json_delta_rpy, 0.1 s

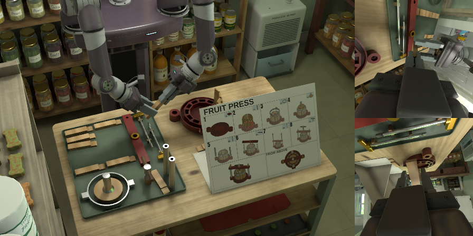R 435 -17 1011, 4 71 -71, -100 1 -5, 36. L 434 32 1043, 3 -71 -70, -5 -70 71, 7. Base. Camera 1648 -334 2173, -68 23 -69, 32 95 1

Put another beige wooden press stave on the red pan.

{"right": {"position": {"x": -0.9, "y": -0.2, "z": 0.3}}, "left": {"grip": 0.00}}
